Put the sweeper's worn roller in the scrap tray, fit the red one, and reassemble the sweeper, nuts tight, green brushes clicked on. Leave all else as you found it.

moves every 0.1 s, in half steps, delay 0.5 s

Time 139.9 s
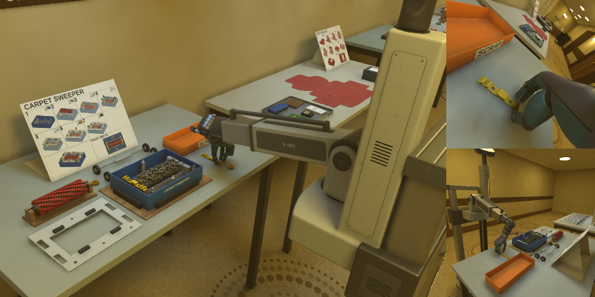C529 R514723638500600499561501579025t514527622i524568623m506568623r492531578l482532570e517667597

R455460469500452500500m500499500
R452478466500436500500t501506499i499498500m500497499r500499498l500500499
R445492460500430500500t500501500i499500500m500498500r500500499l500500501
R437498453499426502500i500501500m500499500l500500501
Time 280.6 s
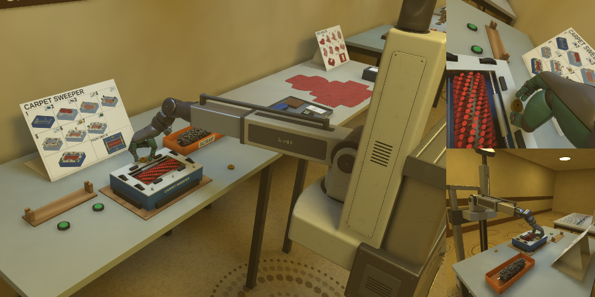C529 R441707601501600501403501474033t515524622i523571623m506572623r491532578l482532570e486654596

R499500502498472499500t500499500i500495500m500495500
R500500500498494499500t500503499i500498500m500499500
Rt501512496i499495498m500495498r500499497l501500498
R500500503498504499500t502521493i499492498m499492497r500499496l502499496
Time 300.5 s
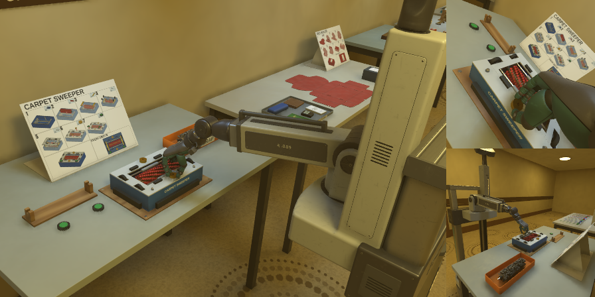C529 R471707577500600499413501548019t514530622i524565622m506564622r492529565l483531557e519653556

R499500504501614498500
R499500504501612498500
R499500504500614497500t502511497i499495499m500495498r500500499l501500500
R499500504500614497500t500501500i500499500m500499500r500500499l501500500
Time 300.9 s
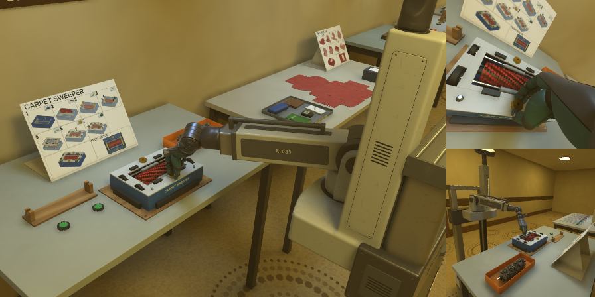C529 R471707577499600499472501596019t514530622i524565622m506564622r492529565l483531557e506654544

R499500504500592497500t500499500i500501500m500501500r499500500l500500501
R500498506500550497500r499500500l500500501
R500498503498494499500t501500500i500502500m500501500r500500499
R500496503498438499500t501500500i500502500r500500499
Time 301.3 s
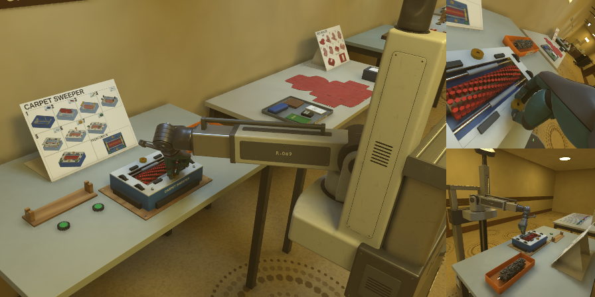C529 R471707577499600500552501585020t514530622i524565622m506564622r492529565l483531557e484654545

R502496501500402500500t501497499i500504500m500504499
R502496501500388500500i500502500
R502496501500386500500m500502500
R502496501502386501500t500498500m500502501r500500503l500500502
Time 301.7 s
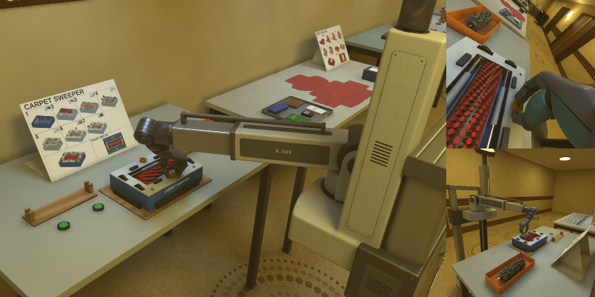C529 R471707577500600500579500561024t514527622i524566622m506566622r492529565l483531557e475654550

R500498503502388501500i500501501r500499506l500501509
R502500501502386501500i500502501r499502509l500500507
R502500501500390503500l500500507
R502500504500396503500r500501503l500500505
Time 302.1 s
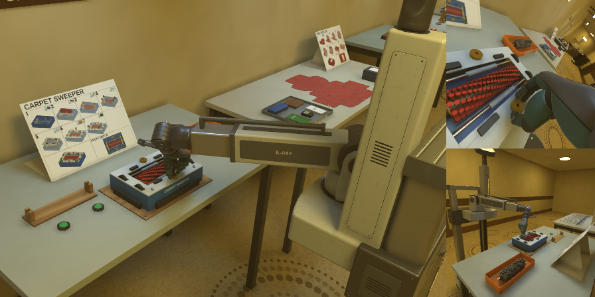C529 R471706577501600499504501600030t514524621i524569622m506570622r492529565l483531557e494653543

R500500506499402502500r500501503
R499500504499402502500r500501503
R499498504499402502500l500501502
R500498503499398502500l500501502
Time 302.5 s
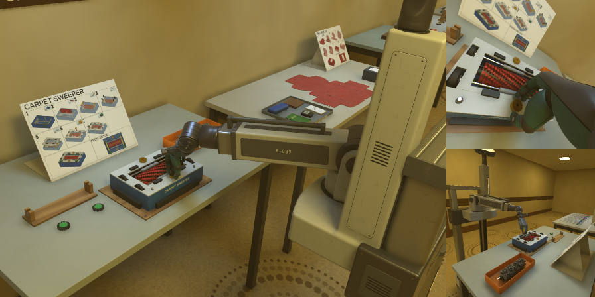C529 R471706577501600500437501577032t514523621i524571623m506571623r491530574l483531565e514653548

R500500503499390502500
R499502504496388502500l500501502
R499502504497386500500i500495499m501499500
R499502504497386500500t501504500i500492499m501496500
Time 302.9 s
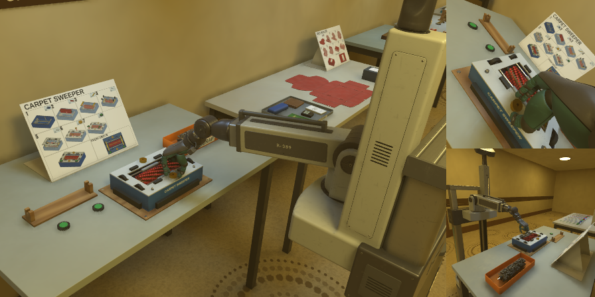C529 R471706577501600501401501516033t514523621i524571623m506571623r491531578l482531568e520653563

R499502502496390499500t501507500m500495500
R499502504497424497500t501509500m500495500
R499500504498468499500t500503500i499502500m500495500
Rt500501500i499499500m500499500
